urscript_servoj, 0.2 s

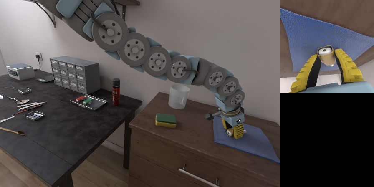R joints -11 17 4 8 8 -17 -2, 862 62 134, 50 7 -87, -8 100 3, 37. Torso joints 500. Base. Camera 364 -373 514, 12 90 -42, 99 -10 8
servoj([-0.1912, 0.2973, 0.0776, 0.1336, 0.1457, -0.3033, -0.0356])
rq_move(153)
set_torso([0.500])
set_base([0.000, 0.000, 0.0000])

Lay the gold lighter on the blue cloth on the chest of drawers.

servoj([-0.1909, 0.2983, 0.0772, 0.1313, 0.1456, -0.3012, -0.0367])
rq_move(72)
